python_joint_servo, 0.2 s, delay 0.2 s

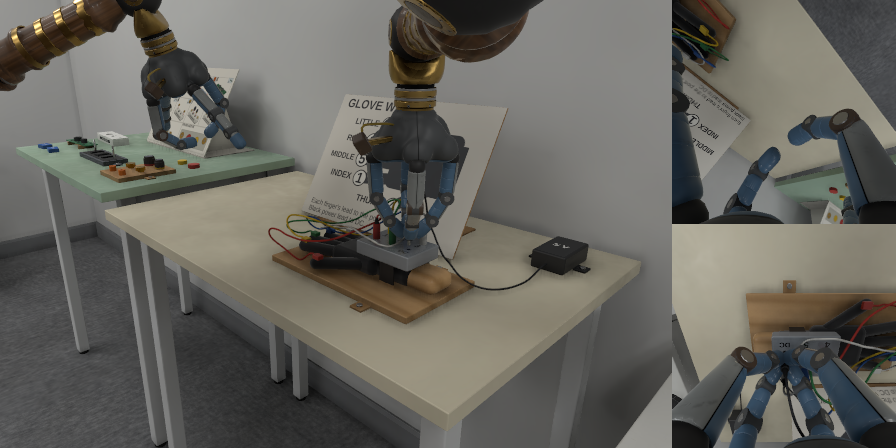R joints 46 57 -94 91 56 -87 2, 684 -201 109, 1 0 -100, 71 70 1, 6, tips 0 -11 178, 12 0 178, 0 14 179, -13 -1 179. L joints 77 37 -97 126 27 -99 37, 590 253 196, 34 0 -94, -94 0 -34, 21, tips 0 21 163, 146 0 158, 0 -21 163, -146 0 157. Torso joints 504. Base. Camera 89 -667 373, 65 69 -33, 73 -69 0
right.servo_j([0.795, 0.996, -1.635, 1.586, 0.986, -1.517, 0.043])
right.gripper.move(0.006)
right.move_thumb(0.000, -0.011, 0.178)
right.move_index(0.012, 0.000, 0.178)
right.move_middle(0.000, 0.014, 0.179)
right.move_ring(-0.013, -0.001, 0.179)
left.servo_j([1.349, 0.638, -1.691, 2.206, 0.478, -1.726, 0.646])
left.gripper.move(0.021)
left.move_thumb(0.000, 0.021, 0.163)
left.move_index(0.146, 0.000, 0.158)
left.move_middle(0.000, -0.021, 0.163)
left.move_ring(-0.146, 0.000, 0.157)
torso.move(0.504)
base.move(0.000, 0.000, 0.000)

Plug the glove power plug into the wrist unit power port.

right.servo_j([0.786, 0.991, -1.638, 1.568, 0.982, -1.514, 0.040])
right.gripper.move(0.000)
right.move_thumb(0.000, 0.001, 0.170)
right.move_index(-0.008, 0.000, 0.165)
right.move_middle(0.000, -0.007, 0.166)
right.move_ring(0.008, 0.000, 0.166)
left.gripper.move(0.022)
left.move_thumb(0.000, 0.020, 0.163)
left.move_index(0.145, 0.000, 0.158)
